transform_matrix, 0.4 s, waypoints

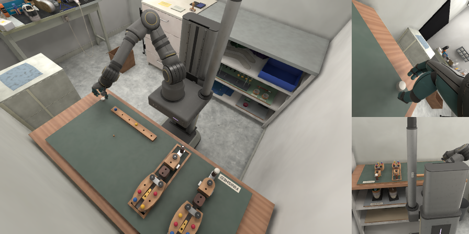R 346 -287 48, 0 0 -100, 26 -96 0, 45, tips 12 10 104, 18 69 105, 3 68 105. Base. Camera 630 386 773, -49 -30 -82, -59 80 7
matrix: 0.965 0.263 0.002 0.346 0.263 -0.965 0.003 -0.287 0.003 -0.003 -1.000 0.048; gripper: 0.045; thumb: 0.012 0.010 0.104; index: 0.018 0.069 0.105; middle: 0.003 0.068 0.105
base: 0.000 0.000 0.000

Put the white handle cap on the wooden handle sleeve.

matrix: 0.965 0.263 0.003 0.347 0.263 -0.965 -0.006 -0.286 0.002 0.006 -1.000 0.033; gripper: 0.033; thumb: 0.012 0.017 0.104; index: 0.018 0.061 0.105; middle: 0.003 0.061 0.105
